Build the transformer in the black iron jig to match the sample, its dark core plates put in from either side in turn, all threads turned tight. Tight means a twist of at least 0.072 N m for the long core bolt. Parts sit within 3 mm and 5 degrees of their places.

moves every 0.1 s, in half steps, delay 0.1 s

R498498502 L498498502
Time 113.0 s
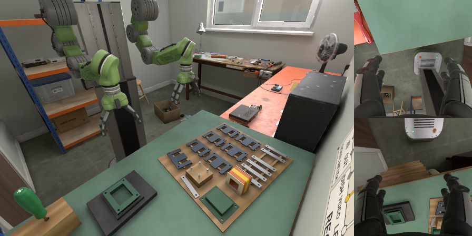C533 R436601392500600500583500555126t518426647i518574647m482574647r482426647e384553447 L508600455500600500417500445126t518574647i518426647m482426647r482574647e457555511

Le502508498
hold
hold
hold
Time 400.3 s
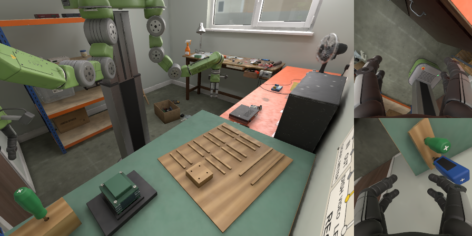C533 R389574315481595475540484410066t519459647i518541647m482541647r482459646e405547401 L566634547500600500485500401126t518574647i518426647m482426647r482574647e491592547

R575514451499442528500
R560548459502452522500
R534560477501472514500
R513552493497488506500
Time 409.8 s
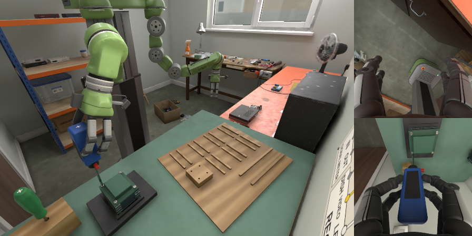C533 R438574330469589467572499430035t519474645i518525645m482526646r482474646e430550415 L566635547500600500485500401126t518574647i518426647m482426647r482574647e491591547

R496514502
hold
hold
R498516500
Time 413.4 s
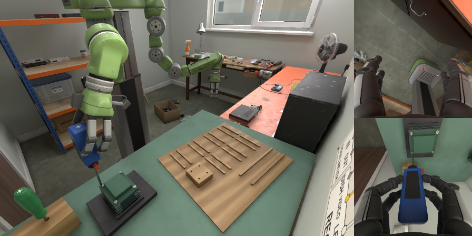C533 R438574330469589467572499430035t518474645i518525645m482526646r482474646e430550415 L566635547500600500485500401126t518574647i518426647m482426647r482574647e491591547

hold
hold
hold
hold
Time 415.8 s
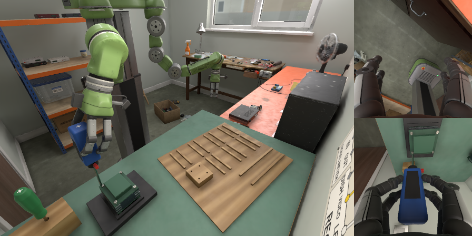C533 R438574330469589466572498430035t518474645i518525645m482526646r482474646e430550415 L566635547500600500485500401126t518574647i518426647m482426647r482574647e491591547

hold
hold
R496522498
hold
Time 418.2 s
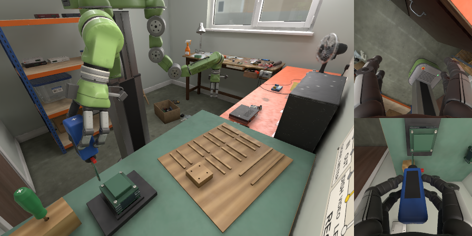C533 R438568329470590468573499432035t518474646i518525645m482526646r482474646e430545415 L566634547500600500485500401126t518574647i518426647m482426647r482574647e491591547

hold
hold
hold
R500508502
R500516502502500498500
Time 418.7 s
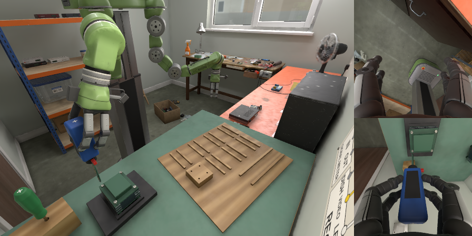C533 R438569329470590468572499431035t518474646i518525645m482526646r482474646e430546414 L566634547500600500485500401126t518574647i518426647m482426647r482574647e491591547

R498516502
R498510502
R498512502
R500510504
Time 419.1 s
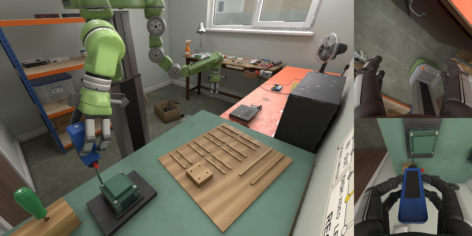C533 R438573329470590469572500430035t518474646i518525645m482526646r482474646e430548414 L566634547500600500485500401126t518574647i518426647m482426647r482574647e491591547

R500504504
hold
hold
hold
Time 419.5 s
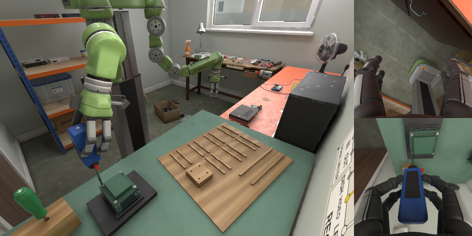C533 R438574330470590469572499431035t518474646i518525645m482526646r482474646e430549415 L566634547500600500485500401126t518574647i518426647m482426647r482574647e491591547

R498506502
hold
hold
hold
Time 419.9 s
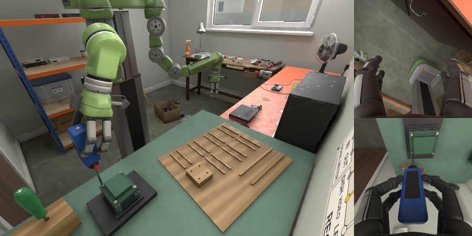C533 R438574330470590468572499431035t518474646i518525645m482526646r482474646e430549415 L566635547500600500485500401126t518574647i518426647m482426647r482574647e491591547

hold
hold
Rt501524491i499469487m499467486r499533486
hold
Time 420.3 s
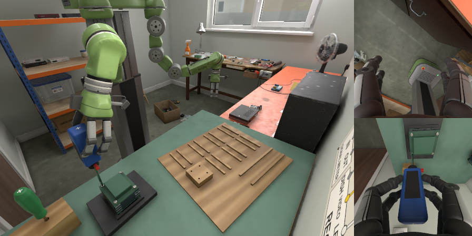C533 R438574329470590469572500431035t518474646i518525645m482526646r482474646e430549415 L566635547500600500485500401126t518574647i518426647m482426647r482574647e491591547

R498506502
hold
hold
hold
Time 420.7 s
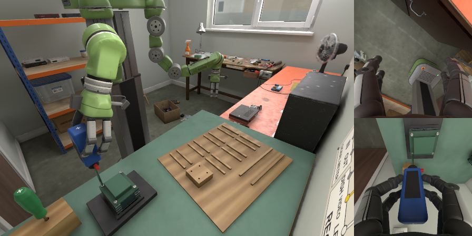C533 R438574330470590468572500431035t519474646i518525645m482526646r482474646e430549415 L566635547500600500485500401126t518574647i518426647m482426647r482574647e491591547

hold
hold
hold
R498508502
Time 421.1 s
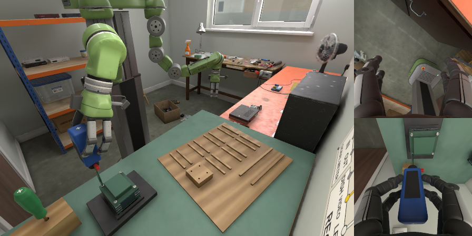C533 R438574329470590468573500431035t519474646i518525645m482526646r482474646e430549415 L566635547500600500485500401126t518574647i518426647m482426647r482574647e491591547

hold
hold
hold
hold
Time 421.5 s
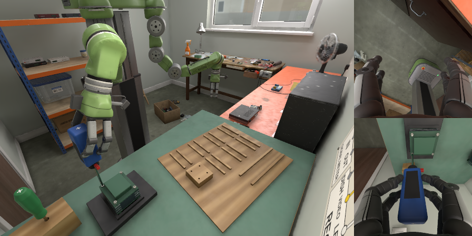C533 R438574330471590468573500432035t519474646i518524645m482526646r482475646e430549415 L566635547500600500485500401126t518574647i518426647m482426647r482574647e491591547

hold
hold
hold
R498510502
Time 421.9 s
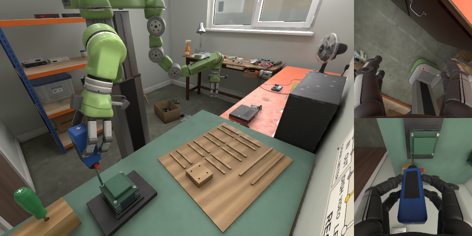C533 R438574329471590468573500432034t519474646i518524645m482526646r482475646e430549415 L566635547500600500485500401126t518574647i518426647m482426647r482574647e491591547

hold
hold
R496510500
hold
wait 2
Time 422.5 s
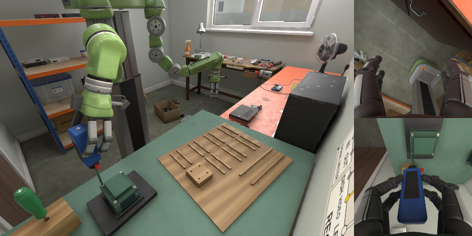C533 R438574330471590468573500432034t519474646i518524645m482526646r482475646e430549415 L566635547500600500485500401126t518574647i518426647m482426647r482574647e491591547

hold
R498512500
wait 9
R496506500
R496502502500502498500
